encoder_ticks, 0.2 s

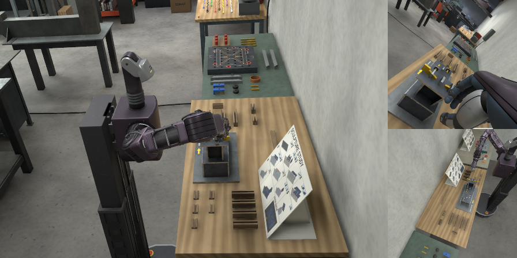R joints 127 28 -130 128 122 -13 -15, 349 45 283, -3 12 -99, 7 99 11, 14, tips 13 26 104, 20 53 105, 5 52 106, -9 33 55, -18 33 50. Torso joints 770. Base. Camera 373 -1283 1246, -7 83 -56, 100 4 -7
3492,2366,574,3504,3431,1898,1875,14,13,26,104,20,53,105,5,52,106,-9,33,55,-18,33,50,770,0,0,2048

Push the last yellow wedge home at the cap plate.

3491,2373,577,3506,3431,1889,1873,15,12,25,104,20,53,105,5,53,106,-9,33,55,-17,33,50,770,0,0,2048
